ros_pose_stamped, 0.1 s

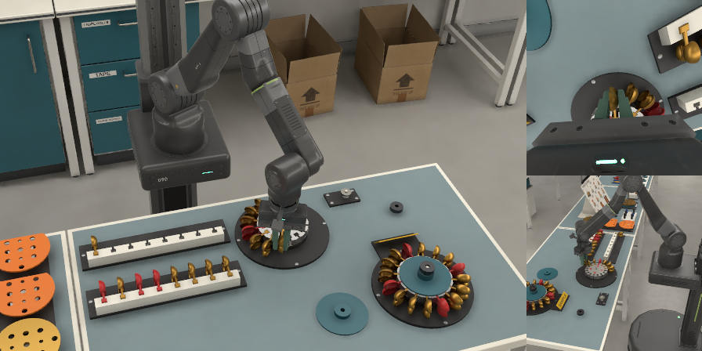R 555 154 48, 1 0 -100, -37 -93 0, 14. Base. Camera 1700 -256 1313, -72 23 -65, 27 96 3
pose: {position: {x: 0.5548, y: 0.1544, z: 0.0477}, orientation: {x: 0.983, y: -0.186, z: 0.003, w: 0.002}}
gripper: {position: 0.0135}
base: {forward: 0.0000, left: 0.0000, turn_left: 0.000}

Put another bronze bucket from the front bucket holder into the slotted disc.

pose: {position: {x: 0.5548, y: 0.1539, z: 0.0459}, orientation: {x: 0.983, y: -0.186, z: 0.003, w: 0.002}}
gripper: {position: 0.0000}
